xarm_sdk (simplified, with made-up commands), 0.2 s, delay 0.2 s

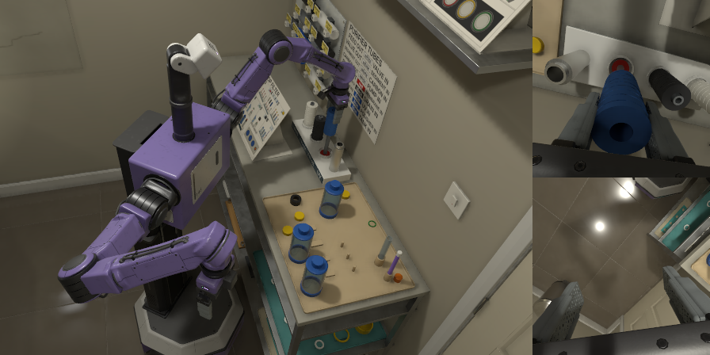R 380 -409 400, 0 0 -100, 0 100 0, 94. L 384 592 249, -1 0 -100, -70 71 1, 51. Base. Camera 644 -883 1366, -23 66 -72, 91 40 7
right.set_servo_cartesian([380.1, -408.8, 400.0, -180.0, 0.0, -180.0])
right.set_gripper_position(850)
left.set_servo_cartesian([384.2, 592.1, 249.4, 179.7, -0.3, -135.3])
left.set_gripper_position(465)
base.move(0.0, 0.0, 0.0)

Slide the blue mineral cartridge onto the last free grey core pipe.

right.set_servo_cartesian([380.1, -408.9, 399.9, -180.0, 0.0, -180.0])
left.set_servo_cartesian([384.4, 592.4, 232.1, 179.7, -0.3, -135.3])
left.set_gripper_position(373)
